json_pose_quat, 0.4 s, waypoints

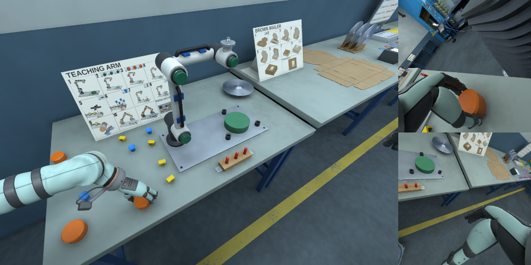R 337 -347 327, -28 19 -94, 78 -53 -34, 81, tips 13 -10 103, 18 89 104, 3 90 105. L 380 184 17, 1 1 -100, 1 100 1, 46, tips 13 -8 105, 19 -66 105, 3 -66 105. Base. Head 0 36. Camera 172 0 553, 69 0 -72, 0 -100 0
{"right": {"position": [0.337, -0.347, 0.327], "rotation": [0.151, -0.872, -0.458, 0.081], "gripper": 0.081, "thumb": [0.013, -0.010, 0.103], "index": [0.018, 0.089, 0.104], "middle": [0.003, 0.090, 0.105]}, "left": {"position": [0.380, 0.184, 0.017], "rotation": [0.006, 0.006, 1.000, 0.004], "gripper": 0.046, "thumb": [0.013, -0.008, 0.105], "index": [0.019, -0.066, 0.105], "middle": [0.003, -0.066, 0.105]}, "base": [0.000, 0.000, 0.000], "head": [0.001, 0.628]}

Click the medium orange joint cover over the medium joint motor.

{"right": {"rotation": [0.151, -0.872, -0.459, 0.081]}, "left": {"position": [0.412, 0.149, 0.064], "rotation": [0.090, 0.013, 0.994, 0.062], "gripper": 0.031, "thumb": [0.014, -0.034, 0.100], "index": [0.018, -0.049, 0.101], "middle": [0.003, -0.054, 0.102]}}
